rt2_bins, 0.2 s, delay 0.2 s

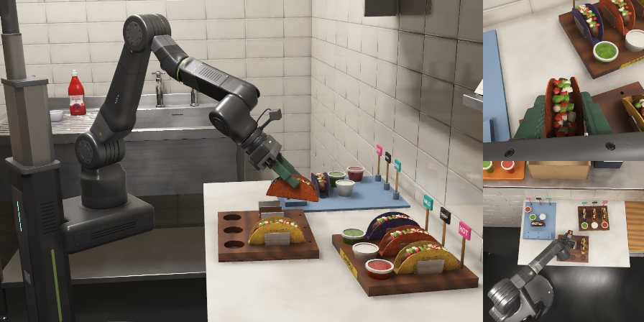R 245 -686 134, 46 -56 -69, -77 -64 -1, 41. Base. Camera -702 -1663 561, 60 75 -27, 78 -63 -2

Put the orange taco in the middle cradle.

0 109 129 115 124 123 143 164 128 128 128
